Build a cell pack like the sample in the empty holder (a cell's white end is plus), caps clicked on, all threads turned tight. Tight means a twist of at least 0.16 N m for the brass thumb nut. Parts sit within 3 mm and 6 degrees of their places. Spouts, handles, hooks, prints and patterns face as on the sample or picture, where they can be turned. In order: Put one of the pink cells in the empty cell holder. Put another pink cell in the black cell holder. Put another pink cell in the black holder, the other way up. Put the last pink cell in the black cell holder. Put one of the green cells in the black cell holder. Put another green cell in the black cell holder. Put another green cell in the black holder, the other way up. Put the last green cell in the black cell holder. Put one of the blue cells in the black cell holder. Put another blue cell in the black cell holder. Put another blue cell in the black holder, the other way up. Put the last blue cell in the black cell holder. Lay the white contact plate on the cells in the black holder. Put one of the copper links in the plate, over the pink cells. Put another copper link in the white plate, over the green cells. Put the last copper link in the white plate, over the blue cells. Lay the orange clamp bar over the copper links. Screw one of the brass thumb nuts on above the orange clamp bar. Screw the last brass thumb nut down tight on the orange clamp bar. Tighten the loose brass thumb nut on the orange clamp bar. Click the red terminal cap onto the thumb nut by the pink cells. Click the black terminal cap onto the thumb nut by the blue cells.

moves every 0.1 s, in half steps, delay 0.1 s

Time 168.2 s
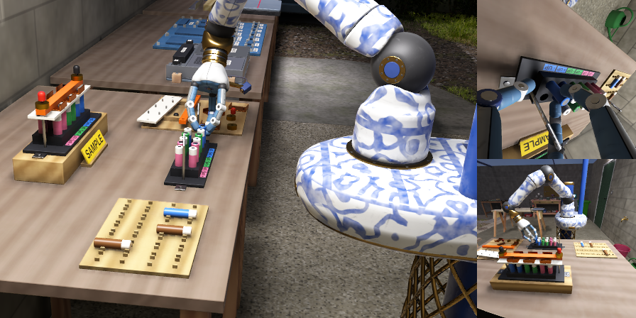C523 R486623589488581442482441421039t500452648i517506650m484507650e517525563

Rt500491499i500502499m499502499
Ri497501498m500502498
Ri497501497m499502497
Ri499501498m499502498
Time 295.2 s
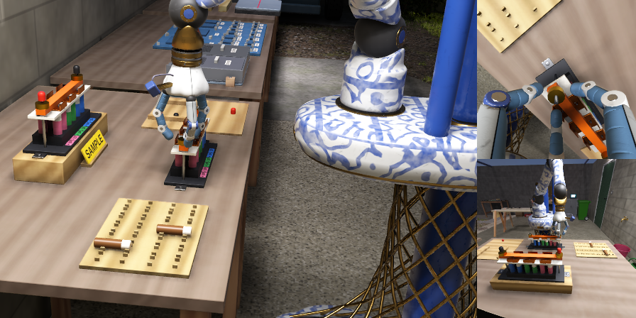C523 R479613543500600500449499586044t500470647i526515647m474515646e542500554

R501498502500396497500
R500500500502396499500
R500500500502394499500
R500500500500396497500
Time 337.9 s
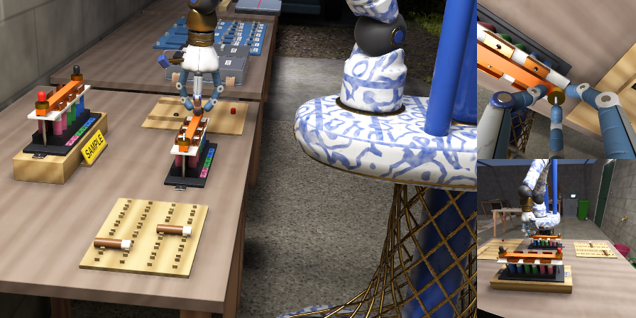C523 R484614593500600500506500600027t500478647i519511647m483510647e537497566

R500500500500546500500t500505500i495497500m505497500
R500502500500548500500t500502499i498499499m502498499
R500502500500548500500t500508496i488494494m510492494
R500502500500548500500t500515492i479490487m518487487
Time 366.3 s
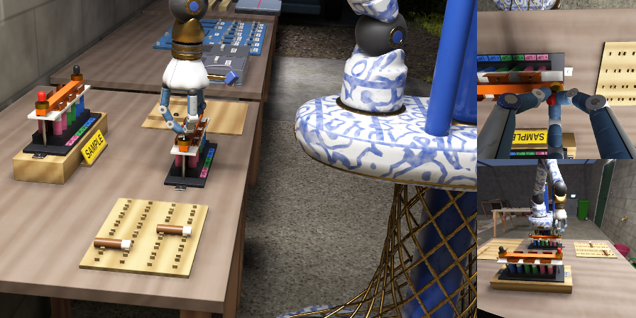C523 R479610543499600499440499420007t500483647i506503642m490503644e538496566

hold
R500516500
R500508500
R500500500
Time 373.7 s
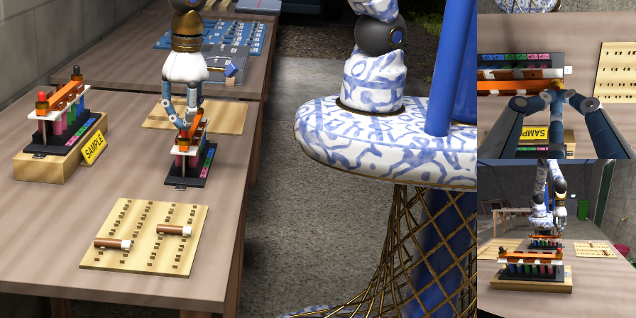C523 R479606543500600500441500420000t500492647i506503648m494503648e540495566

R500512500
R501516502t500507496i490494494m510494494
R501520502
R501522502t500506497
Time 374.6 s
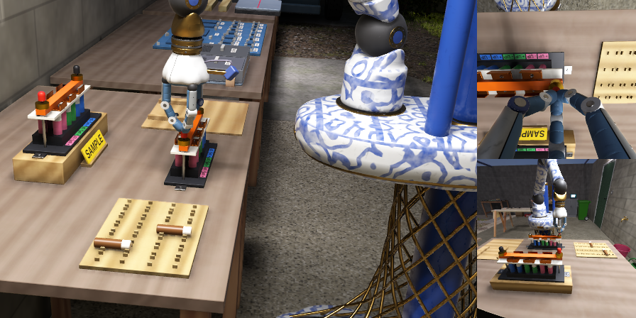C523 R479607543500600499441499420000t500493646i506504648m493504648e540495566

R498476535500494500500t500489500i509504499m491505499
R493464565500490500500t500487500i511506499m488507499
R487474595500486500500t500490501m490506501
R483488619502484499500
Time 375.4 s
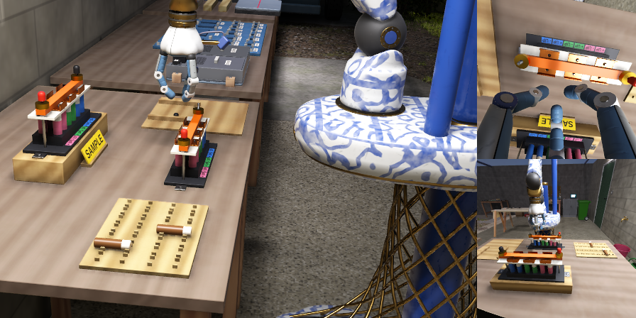C523 R474601581500600499457499410026t500479647i518510646m482510647e541492582

R484508629503480500500
R484516626503480500500
R485534618502482499500
R485550612502482499500
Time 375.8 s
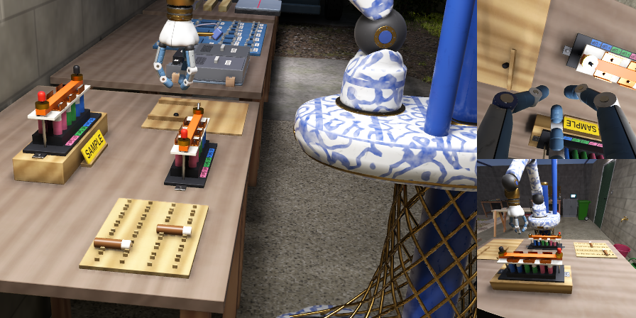C523 R470604608500600499470499404026t500479647i518510646m482510647e536494592

R486560604501482502500
R488562597501484502500
R490560586501486502500
R490558573501486502500
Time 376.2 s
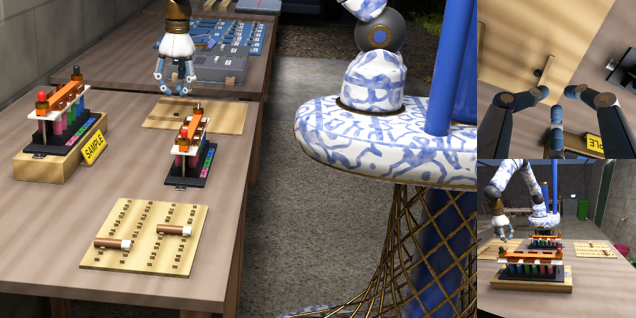C523 R467618633501600499484499401026t500479647i518510646m482510647e525505607

R492546550501490502500
R497532531503494500500
R499518514503496500500
hold
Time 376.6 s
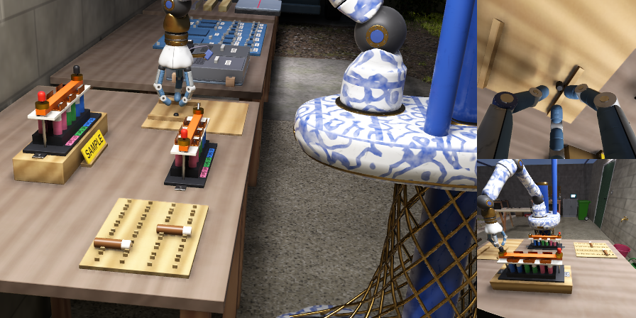C523 R466625640500600500489500401026t500479647i518510646m482510647e522510612

hold
hold
R503514500e493506495
R506530501
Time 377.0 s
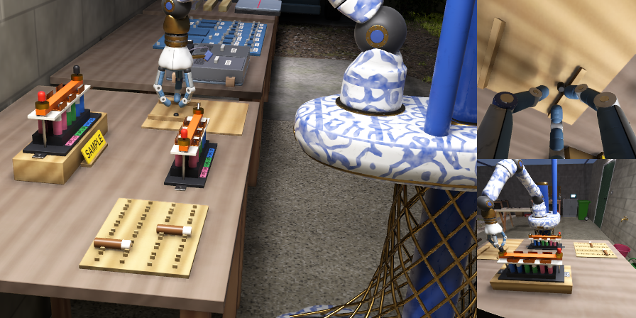C523 R466626641500600500490500401026t500479647i518510646m482510647e521511613

R504534499
R502528499
R502520499
R500512500
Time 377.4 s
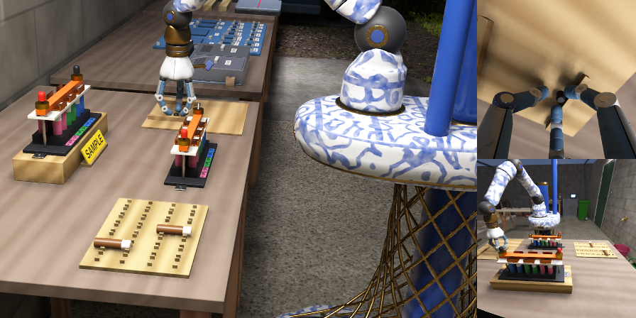C523 R467633640500600500490500401026t500479647i518510646m482510647e519514613

R500508500
hold
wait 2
Rt500505500i496499501m504499500
Rm504498500
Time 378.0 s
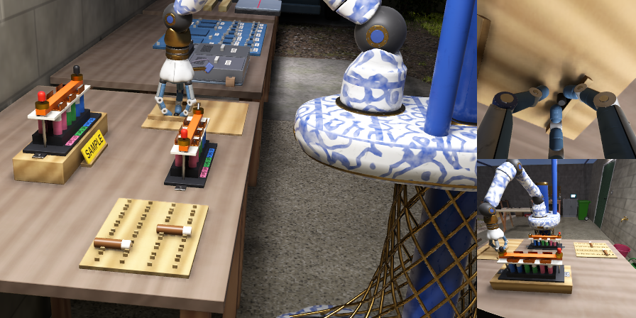C523 R467634641500600500490500401024t500479647i518509646m482509646e518515613

Rt500505500i496499500m504498500
Rt500505500i495498500m504498500
Rt500505500i495498500m504498500
Rt500505500i499501500m500501500
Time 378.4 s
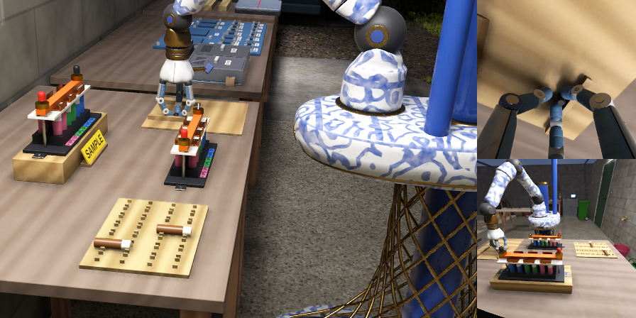C523 R467634640500600500490500401014t500486647i514507647m486507647e518515613

Rt500505500
Rt500505500
Rt500505500
Rt500502498i495498498m505498498
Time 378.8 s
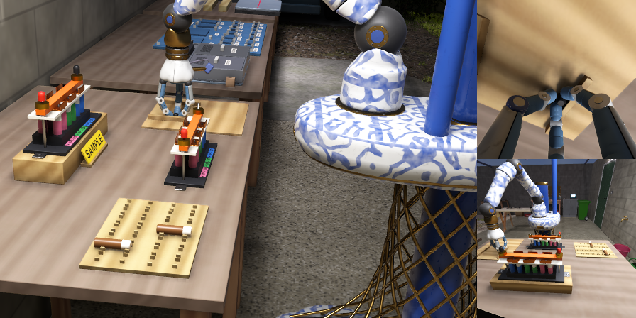C523 R467634641500600500490500401010t500493647i514507647m486508647e518515613

Rt500504497i491495496m509495496
Rt500507495i487493493m513493493
Ri487493493
Ri487495493
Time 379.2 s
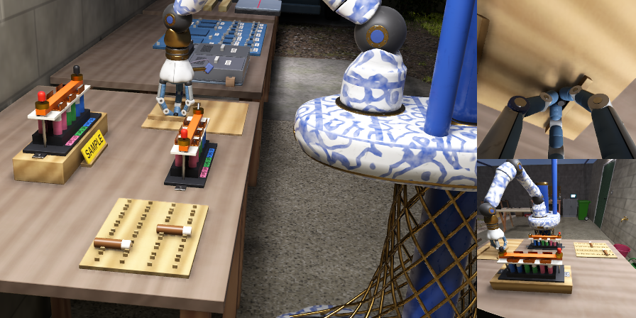C523 R467634640500600500490500401006t500495645i512506646m487506646e518515613

Rm512495494
hold
Ri488495494
R501500504
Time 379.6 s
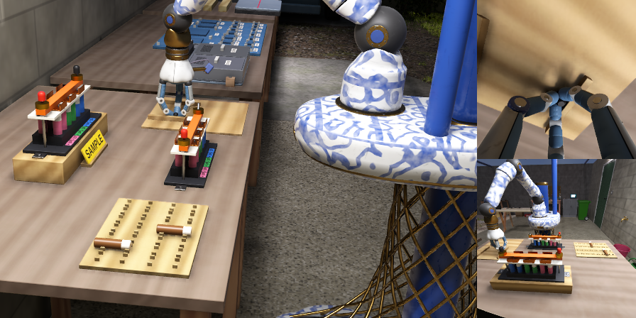C523 R467634640500600500490500401006t500495645i512505646m487506646e518515613

R502498509
R502498512
R501500514
R502500512
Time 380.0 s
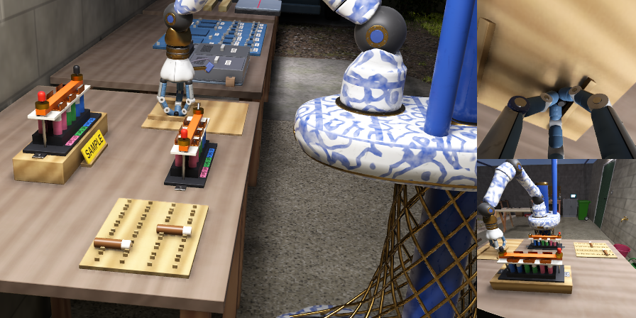C523 R467634642500600500490500401006t500495645i512505646m487506646e518515614

hold
hold
hold
Rt500503499i494498497m507497497
Rt500499500i499500500m501500500
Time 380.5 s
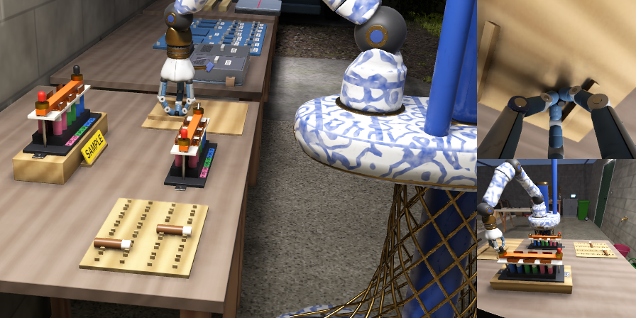C523 R467634644500600500490500401006t500495645i512505646m487506646e518515615

Ri501500500m499501500
Rt500499500i501501500m499501500
Rt500498499i501501499m498501499
Rt500497500i502501500
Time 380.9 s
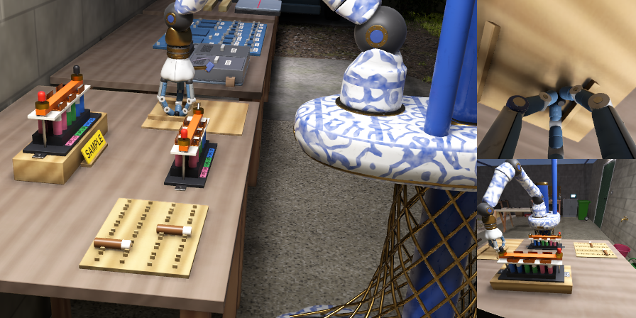C523 R467634644500600500490500401010t500493646i514506647m485507647e518515615

R500500500t500490501i505504500m495504500
Rt500490501
Rt500492501i502502500m498503501
Rm501500500
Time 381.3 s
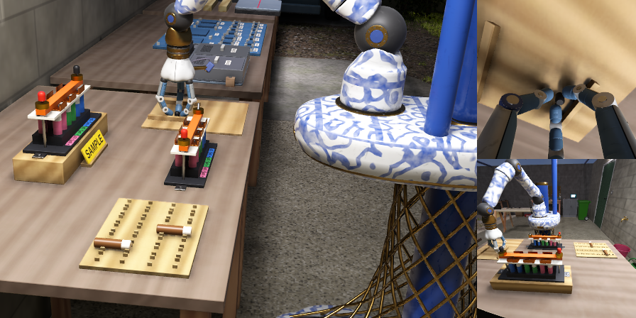C523 R467634644500600500490500401022t500484646i517509646m481510646e518515615

hold
Rt500499500
R500500497m501500500
R499500496
R499500496
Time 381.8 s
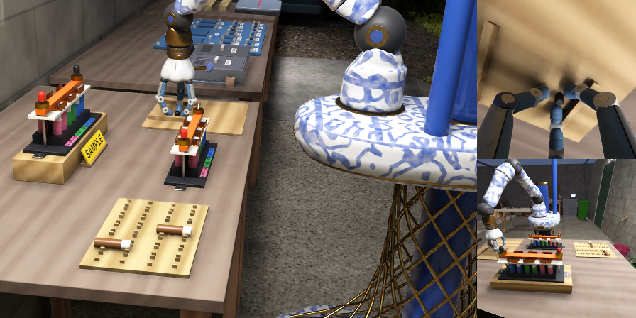C523 R467634643500600500490500401024t500480646i518509646m483510646e518515615

R501500494
R499500493
R499500493
R499500496
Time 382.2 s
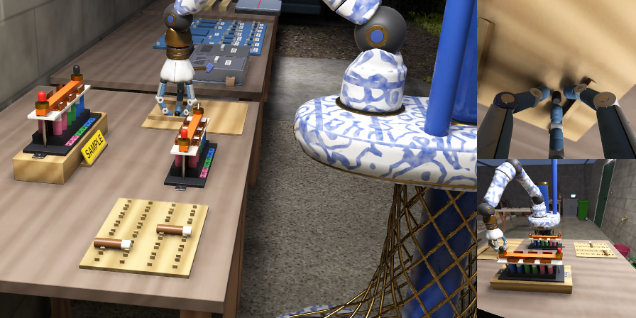C523 R467634642500600500490500401024t500480646i518509646m483510646e518515614

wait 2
Rt500502500i498500500m502499500
Rt500505500i496499500m504498500
Ri496498500m504498500
Rt500505500i496498500m504498500
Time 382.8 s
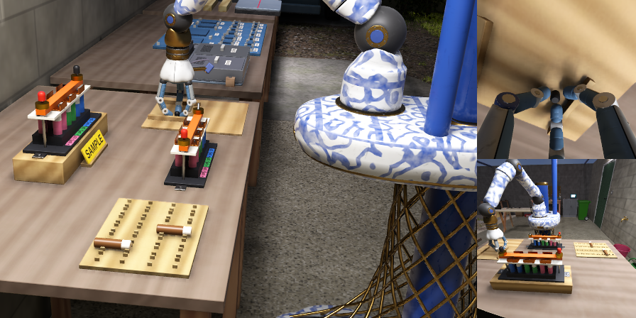C523 R467634642500600500490500401019t500484646i516509646m485509646e518515614

Rt500505500i496498500m504498500
Rt500505500i496498500m504498500
Rt500501500i498499500m502499500
Rt500504498i494496497m506496497
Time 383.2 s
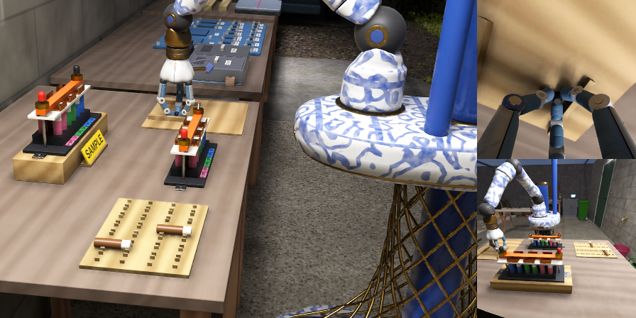C523 R467634642500600500490500401011t500488647i513508647m488507647e518515614

Rt500509495i488493493m512492493
Rt500513492i484490489m516490489
Rt500512493i485491490
hold
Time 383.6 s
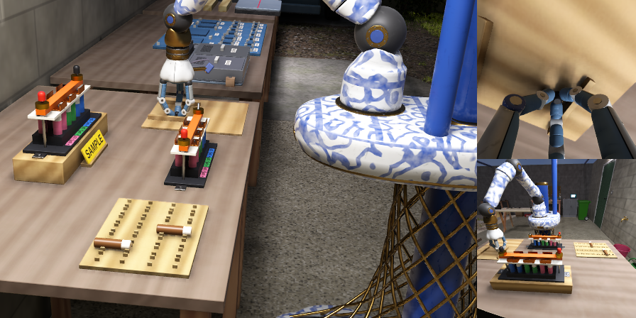C523 R467634642500600500490500401009t500489646i511507646m489506646e518515614

Ri485492491m515492491
hold
hold
R500486500
R502470496
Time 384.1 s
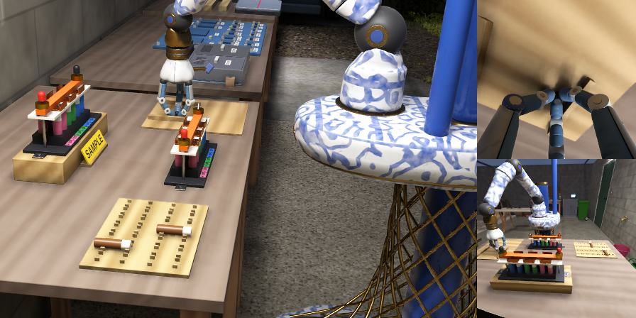C523 R467633642500600500490500401008t500489646i511506646m489506646e519514614

R508452481500502500500
R511440463500504500500
R521432437500508500500
R529430415497510500500
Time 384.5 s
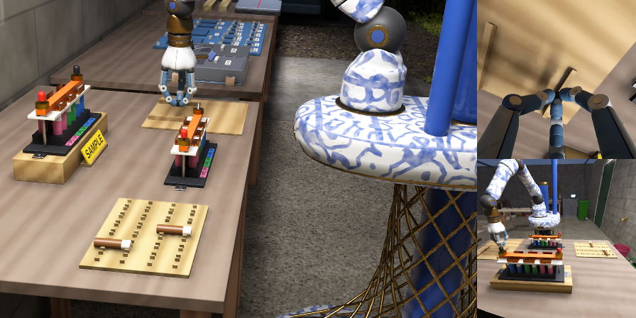C523 R469623636500600500487500401008t500489646i511506646m489506646e523508610

R533428404497510500500
R535428400499510498500
R537436393499512498500
R537450393499512498500
